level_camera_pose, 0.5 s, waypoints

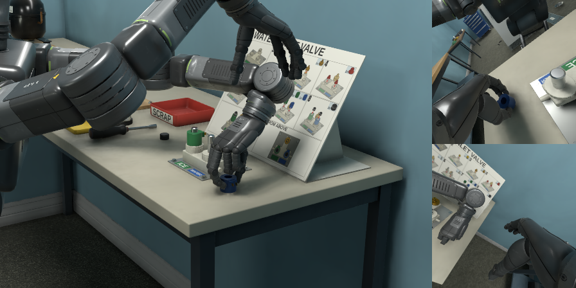R 84 282 1260, 0 100 0, 85 0 52, 96, tips 15 -12 123, 21 106 124, 4 106 125, -13 107 122, -28 104 102. L 31 539 1411, 0 100 0, 81 0 59, 27, tips 15 -26 124, 24 -68 125, 6 -68 125, -10 -40 64, -21 -40 58. Camera 564, 0 31 95, 100 -1 0
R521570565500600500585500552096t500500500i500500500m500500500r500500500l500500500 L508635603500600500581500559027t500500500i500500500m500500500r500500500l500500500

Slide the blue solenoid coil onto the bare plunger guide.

L507624607500600500560500580012t501487497i499507498m500507498r500500496l500500497
